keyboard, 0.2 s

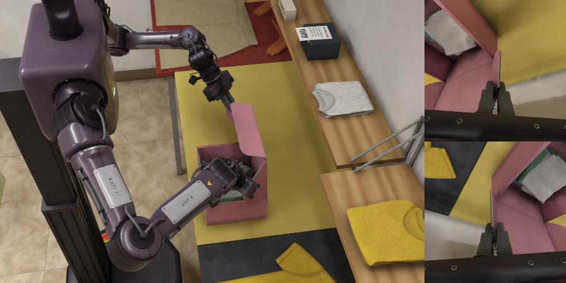R 107 1139 825, 43 81 39, -72 4 70, 5. L 61 1139 1159, 51 82 -26, 50 -4 86, 6. Base. Camera 1397, -1 75 66, 100 1 0

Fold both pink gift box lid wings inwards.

R> z2
